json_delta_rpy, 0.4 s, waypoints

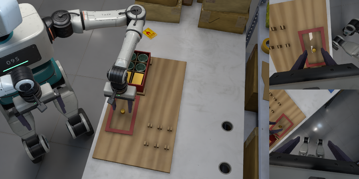R 373 17 261, 0 0 -100, 0 -100 0, 128. L 380 326 67, 0 0 -100, -67 -75 0, 62. Base. Camera 1016 66 1272, -48 25 -84, 50 87 -3

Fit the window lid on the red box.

{"left": {"position": {"x": -0.8, "y": 1.1, "z": -23.2}, "grip": 0.30}, "base": {"forward": 0.2, "left": 0.0, "turn_left": 0.0}}
